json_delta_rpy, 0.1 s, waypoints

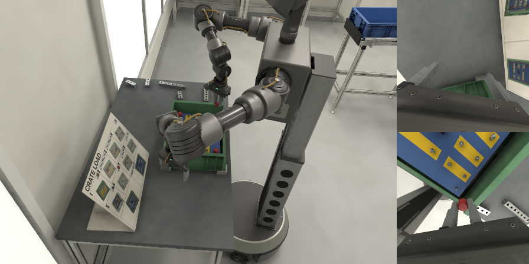R 305 -91 153, 0 0 -100, 88 -47 0, 23. L 390 390 112, 0 0 -100, 96 -30 0, 110. Base. Camera 130 1138 1096, 16 -71 -68, -96 -26 5

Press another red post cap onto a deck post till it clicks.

{"right": {"position": {"x": -3.7, "y": 22.3, "z": -39.2}, "rotation": {"roll": 0.1, "pitch": -0.3, "yaw": -2.0}, "grip": 0.00}, "left": {"position": {"x": 1.0, "y": -0.9, "z": 0.2}, "rotation": {"roll": -0.5, "pitch": 0.0, "yaw": -0.1}}, "base": {"forward": -0.3, "left": 0.0, "turn_left": -0.1}}
